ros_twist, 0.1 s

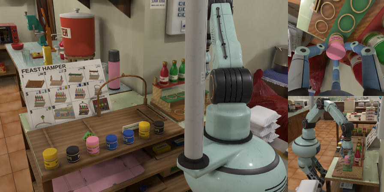R 453 -384 176, 0 0 -100, 100 -3 0, 44, tips 0 -30 146, 26 15 146, -26 16 147. Base. Camera -491 666 634, 75 -52 -40, -56 -83 3

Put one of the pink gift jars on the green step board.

twist: {linear: {x: -0.001, y: -0.004, z: -0.016}, angular: {x: 0.00, y: 0.00, z: 0.00}}
gripper: {position: 0.029}
thumb: {thumb_x: 0.000, thumb_y: 0.000, thumb_z: 0.000}
index: {index_x: 0.000, index_y: 0.000, index_z: 0.000}
middle: {middle_x: 0.000, middle_y: 0.000, middle_z: 0.000}
cmd_vel: {linear: {x: 0.000, y: 0.000}, angular: {z: 0.00}}
